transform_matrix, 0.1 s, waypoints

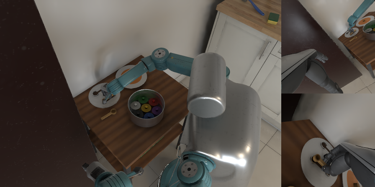R 658 -164 32, -4 -11 -99, 89 -46 1, 8, tips 15 34 124, 24 56 126, 7 57 125. L 386 360 338, 0 0 -100, -94 34 0, 96, tips 15 12 123, 21 -106 124, 4 -106 125. Base. Camera 184 527 1116, 22 -57 -79, -93 -36 0
right matrix: 0.458 0.888 -0.045 0.658 0.881 -0.460 -0.110 -0.164 -0.118 0.011 -0.993 0.032; gripper: 0.008; thumb: 0.015 0.034 0.124; index: 0.024 0.056 0.126; middle: 0.007 0.057 0.125
left matrix: -0.342 -0.940 0.001 0.386 -0.940 0.342 0.001 0.360 -0.002 0.000 -1.000 0.338; gripper: 0.096; thumb: 0.015 0.012 0.123; index: 0.021 -0.106 0.124; middle: 0.004 -0.106 0.125
base: 0.000 0.000 0.000

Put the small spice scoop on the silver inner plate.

right matrix: 0.457 0.888 -0.044 0.658 0.881 -0.459 -0.110 -0.164 -0.118 0.011 -0.993 0.025; gripper: 0.000; thumb: 0.016 0.045 0.121; index: 0.023 0.050 0.124; middle: 0.006 0.052 0.123
left matrix: -0.339 -0.941 0.004 0.386 -0.941 0.339 0.002 0.360 -0.003 -0.003 -1.000 0.338
